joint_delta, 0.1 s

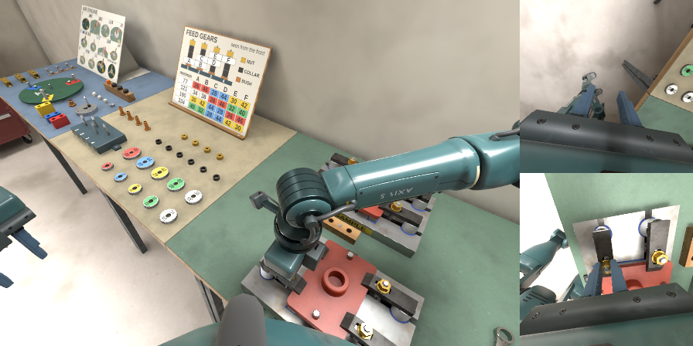R joints 84 30 -103 122 -103 80 -138, 325 -71 949, 0 0 -100, 79 -61 0, 16. L joints 78 88 -80 129 -91 89 -80, 319 356 1032, 0 0 -100, 86 -52 0, 41. Torso joints 475. Base. Camera 113 -4 1407, 72 -4 -69, -5 -100 0

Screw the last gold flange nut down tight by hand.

R491503519503500517768491 L499502499502499498500500 T501 B500500500
